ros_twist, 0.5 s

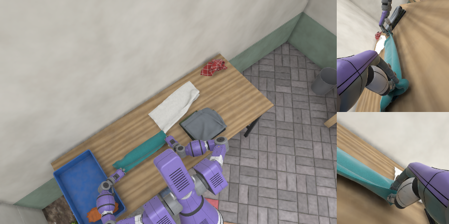R 502 -170 44, 35 0 -94, 94 -3 35, 0, tips 16 43 123, 20 60 126, 4 56 125, -13 50 122. L 505 259 53, 33 -17 -93, -8 98 -21, 0, tips 11 -49 120, 22 -53 125, 4 -60 126, -12 -51 122. Base. Camera -85 141 1983, 37 -22 -90, -59 -81 -5

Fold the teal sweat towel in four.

right_twist: {linear: {x: -0.027, y: -0.004, z: -0.026}, angular: {x: 0.00, y: -0.05, z: 0.00}}
right_gripper: {position: 0.000}
right_thumb: {thumb_x: 0.000, thumb_y: 0.000, thumb_z: 0.000}
right_index: {index_x: 0.000, index_y: 0.000, index_z: 0.000}
right_middle: {middle_x: 0.000, middle_y: 0.000, middle_z: 0.000}
right_ring: {ring_x: 0.000, ring_y: 0.000, ring_z: 0.000}
left_twist: {linear: {x: -0.030, y: -0.003, z: -0.033}, angular: {x: 0.17, y: -0.03, z: 0.01}}
left_gripper: {position: 0.000}
left_thumb: {thumb_x: 0.000, thumb_y: 0.000, thumb_z: 0.000}
left_index: {index_x: 0.000, index_y: 0.000, index_z: 0.000}
left_middle: {middle_x: 0.000, middle_y: 0.000, middle_z: 0.000}
left_ring: {ring_x: 0.000, ring_y: 0.000, ring_z: 0.000}
cmd_vel: {linear: {x: 0.000, y: 0.000}, angular: {z: 0.000}}
